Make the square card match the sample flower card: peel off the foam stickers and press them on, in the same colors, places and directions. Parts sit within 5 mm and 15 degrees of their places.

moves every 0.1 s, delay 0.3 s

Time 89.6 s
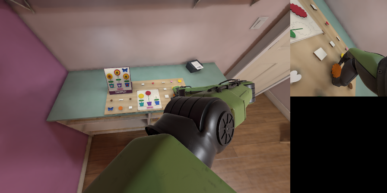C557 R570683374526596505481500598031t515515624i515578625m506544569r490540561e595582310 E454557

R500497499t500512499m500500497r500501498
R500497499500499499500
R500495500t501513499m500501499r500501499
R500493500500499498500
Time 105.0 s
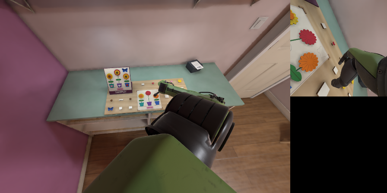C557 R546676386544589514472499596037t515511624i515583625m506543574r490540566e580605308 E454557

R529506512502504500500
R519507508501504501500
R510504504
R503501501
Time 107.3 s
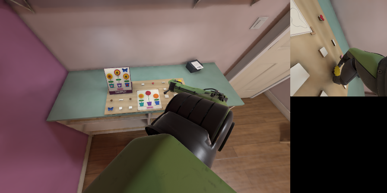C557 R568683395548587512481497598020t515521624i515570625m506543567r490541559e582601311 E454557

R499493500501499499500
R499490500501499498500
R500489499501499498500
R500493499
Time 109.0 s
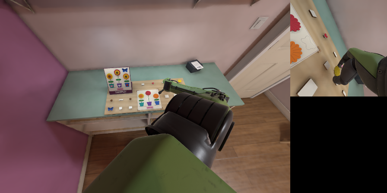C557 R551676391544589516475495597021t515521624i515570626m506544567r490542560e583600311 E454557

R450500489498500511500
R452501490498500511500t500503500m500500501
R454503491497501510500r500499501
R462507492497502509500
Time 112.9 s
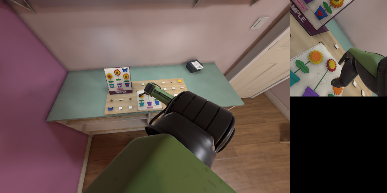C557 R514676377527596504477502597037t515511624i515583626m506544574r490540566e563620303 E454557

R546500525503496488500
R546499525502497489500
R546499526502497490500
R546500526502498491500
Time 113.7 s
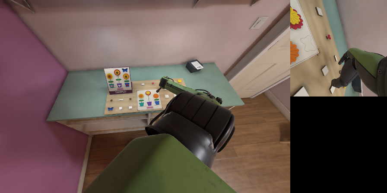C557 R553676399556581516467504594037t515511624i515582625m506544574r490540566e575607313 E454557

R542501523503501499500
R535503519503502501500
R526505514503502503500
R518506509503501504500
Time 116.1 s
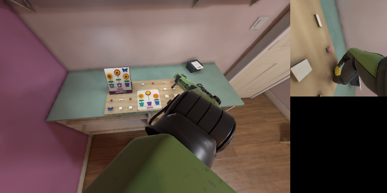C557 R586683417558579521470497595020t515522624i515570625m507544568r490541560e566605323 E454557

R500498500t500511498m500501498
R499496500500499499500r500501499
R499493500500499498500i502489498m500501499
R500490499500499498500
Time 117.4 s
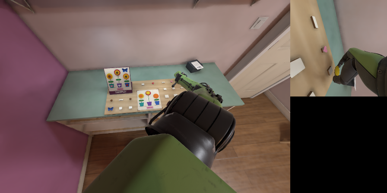C557 R587678417561576522468498595020t514522624i516569625m507545563r490543556e572602321 E454557

R474496481497496498500t500505499i500494499m500499502r500500501
R466498476497496500500i500495499r500499502
R460499472497496502500t500504499m500499502
R457500469497497504500m500500502r500499502
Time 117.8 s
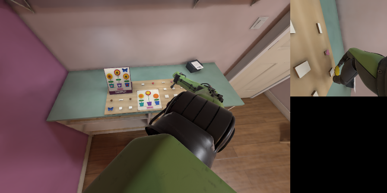C557 R581677414561576523465500594020t515522624i516570626m507545563r490543556e575601319 E454557

R457501469497498506500i500496499m500500503
R457501468498499508500r500500502
R457501468498499510500
R458501469498500511500m500500501
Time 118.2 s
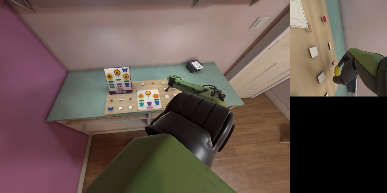C557 R565675402559578523459503591020t514522624i515570625m507544565r490542558e581600314 E454557

R458501469497502512500t500504500
R458502469497503513500m500500501r500499501
R461503471497503513500
R468506477497504512500
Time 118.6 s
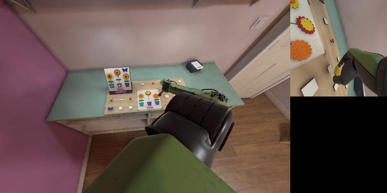C557 R547675389547586521458500591020t514522624i515570625m507544568r490542560e582602309 E454557

R476510483497506511500
R485513489497506508500
R492513493497505505500
R496508497498503503500
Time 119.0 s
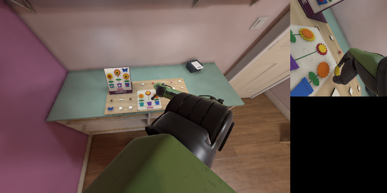C557 R530677377531594516463497593021t514522625i515570625m507544568r490541561e580608304 E454557

hold
hold
hold
R500501499t500502500i500498500
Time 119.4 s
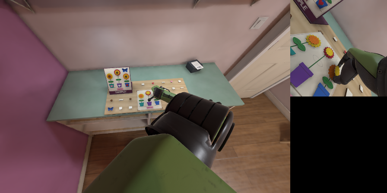C557 R525681374524597510470497595021t514522625i515570625m507544568r490541561e576613300 E454557

R500502499t501500500i500499500
R500502500t500499500i500502500
R500500500t500497500i500503500
R501494497501499500500t500496500i500504500
R502489495t500495500i500505500m500500501r500500501
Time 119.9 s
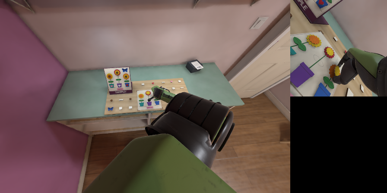C557 R525682374524597510470498595022t515521625i515571625m507544568r490541561e576613300 E454557

R501492496501499499500t500497500m500500503r500500503
Rm500500504r500500504
Rm500500504
R499500500500500500500
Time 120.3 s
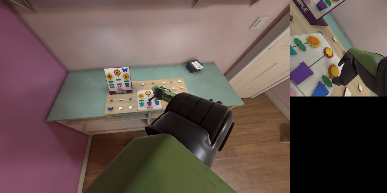C557 R526679372524597511469497595029t514517625i515576625m507544569r490541562e578612300 E454557

R500500498r500500501
R502501489497501496500m500500501
R504503481495501492500
R502507486495501494500
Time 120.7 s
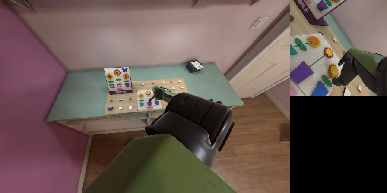C557 R526679372524596511469497595030t514516625i515577625m507544573r490541565e579611300 E454557

R500511494497501498500
R500508499
R501507499
Ri502501501
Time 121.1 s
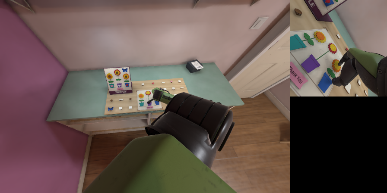C557 R527681367531595505470505595030t514516625i514577625m507544574r490541566e577613298 E454557

hold
R501505499t501504500i502498501
R501498498500499499500t501505499i502497500m500500499r500500499
R502491499501498498500i501496499m500500497r500500498
R506488507503493495500t500504499i500496499r500500497
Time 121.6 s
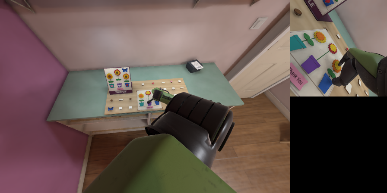C557 R527681368531595506470504595029t514516625i514576625m507544574r490541566e577614299 E454557

R511490515504488493500t500499500i500501500m500500501r500500501
R516494520505486492500i500502501
R519497523505485492500
R520499524504485492500
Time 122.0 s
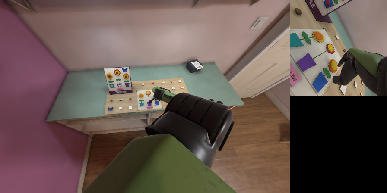C557 R529677369535593511463503593021t515521624i515571625m507544572r490541563e579611300 E454557

R521500525504485492500
R522499528505485492500
R523500530505485492500
R526501532505485492500
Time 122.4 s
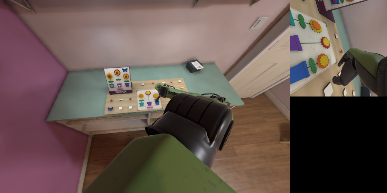C557 R537676380542587525444503583024t515520624i515574626m507544574r490541566e584604305 E454557

R528501534506485493500
R530501537506486495500
R531501539507488496500
R529503536508492499500
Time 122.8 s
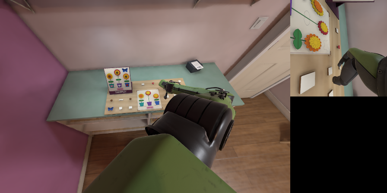C557 R547676392544581539429505570024t515520624i515574626m507544574r490541566e586598310 E454557

R524505530507496501500
R518508522506500502500
R511509515504502503500
R505506508
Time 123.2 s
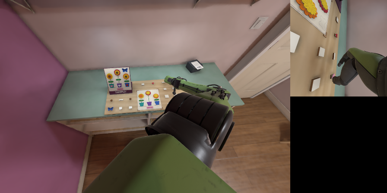C557 R561677409540573556418501557025t515520624i515574626m507544574r490541566e583597313 E454557

hold
R500500501
R500500500500500500500
hold
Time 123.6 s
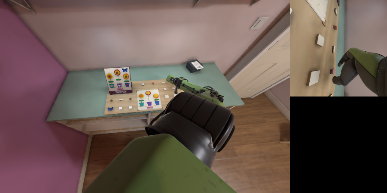C557 R565680415538571559419496558024t515520624i515574626m507544574r490541566e577603315 E454557

R500501500t500504501i500495500
R500507500500502500500t500512501i500488500
R500513501500504501500t500512500i500488500
R499510501t500503499i500497499
R499503500500501500500t500506498i500493498m500500498r500500498
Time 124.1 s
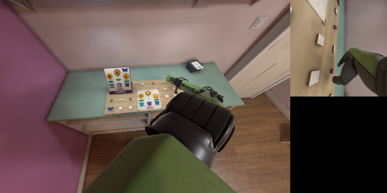C557 R566680415539571559419496558021t515521625i515571626m507544574r490541566e577603315 E454557

Rm500500497r500500497
Rm500500497r500500497
Ri501495499m500500497r500500497
Rm500500497r500500497
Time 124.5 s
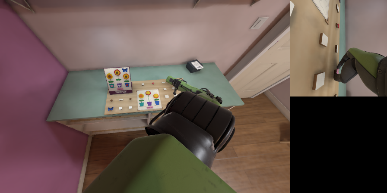C557 R566684415540572557421496561009t514529624i515562625m507544573r490541565e573606315 E454557

R500500500m500500497
Rt501505499i500496499r500501499
hold
R500499500t502505499
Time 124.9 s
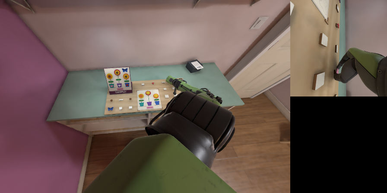C557 R566684415540572557421496561009t514529624i516562625m507544569r490541561e573606315 E454557

R500498500
R500497500
R499498500500499500500t501505499
R500498500t500504499
hold
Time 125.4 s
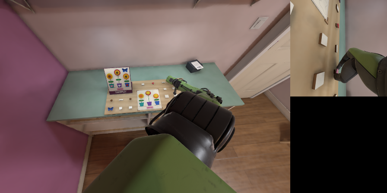C557 R566683415540572557421496561008t515530624i515561625m507544568r490542560e573606315 E454557

R500498500
R499495499500499500500
R499492499500498500500
R500490500500497499500
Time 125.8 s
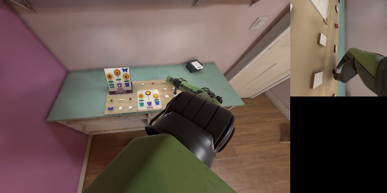C557 R566683415540572558420496560008t515530624i515561625m507544568r490542560e574605315 E454557

R501489500500497499500
R501493500
R500497500
hold
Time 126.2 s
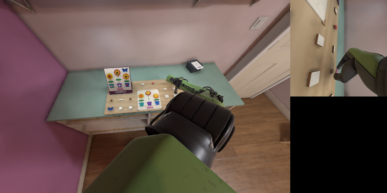C557 R565680415538571559419496558008t515530624i515561625m507544568r490542560e577603315 E454557

hold
hold
hold
R500500499
hold
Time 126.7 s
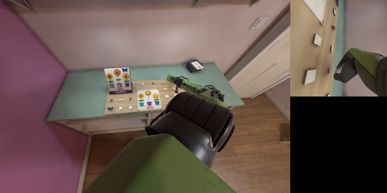C557 R566678415538571559418496557008t515530624i515561625m507544568r490542560e579601315 E454557

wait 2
R495498495500497498500
R489497490499494497500
R482496484498493497500t499503500
R476497479497492496500
R469497474497492496500
